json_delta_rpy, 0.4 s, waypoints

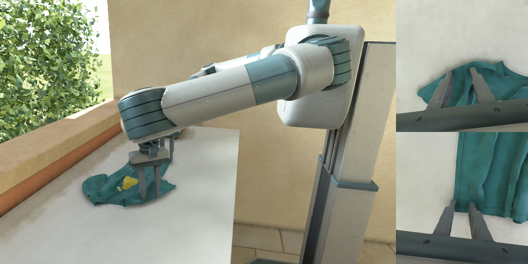R 585 -186 819, 0 0 -100, 100 0 0, 29. L 555 135 821, 0 0 -100, 79 61 0, 38. Base. Camera 261 930 1339, 15 -94 -32, -98 -17 3

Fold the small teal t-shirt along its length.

{"right": {"position": {"x": -0.7, "y": -0.1, "z": -8.0}}, "left": {"position": {"x": -0.7, "y": 0.4, "z": -7.7}}, "base": {"forward": 0.0, "left": -0.1, "turn_left": 0.0}}
